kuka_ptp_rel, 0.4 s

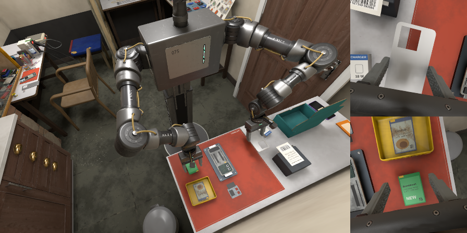R joints 84 17 -119 109 -63 -32 0, 486 -139 75, 31 0 -95, 0 -100 0, 78. L joints 87 36 -119 120 -61 -35 -9, 470 246 104, 32 0 -95, 1 -100 0, 75. Torso joints 877. Base. Camera 744 -252 940, -57 13 -81, 35 93 -9

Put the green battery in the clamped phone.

R: PTP_REL {A1 -0.32, A2 -0.28, A3 -0.15, A4 2.81, A5 -1.41, A6 -1.43, A7 2.77}
L: PTP_REL {A1 0.01, A2 0.02, A3 -0.01, A4 0.05, A5 -0.01, A6 -0.03, A7 0.03}
L: GRIP(64.0)
